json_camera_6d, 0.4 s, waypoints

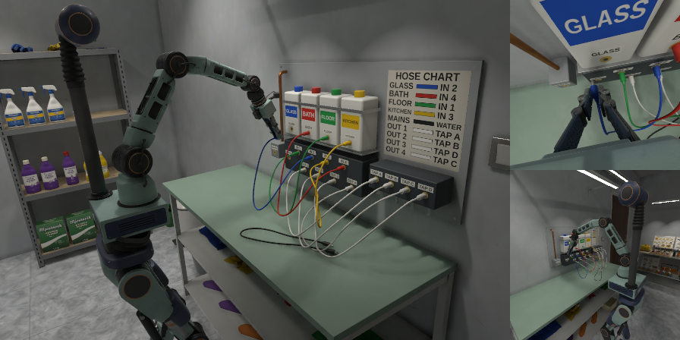R 102 -163 1621, 44 71 55, 59 24 -77, 15. Base. Camera 700, -6 -95 -32
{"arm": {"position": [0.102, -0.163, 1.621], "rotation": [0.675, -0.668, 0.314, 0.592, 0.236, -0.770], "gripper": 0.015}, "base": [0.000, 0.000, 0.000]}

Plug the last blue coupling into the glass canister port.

{"arm": {"position": [0.112, -0.197, 1.580], "rotation": [0.718, -0.648, 0.256, 0.519, 0.253, -0.816], "gripper": 0.008}, "base": [0.000, 0.000, 0.000]}
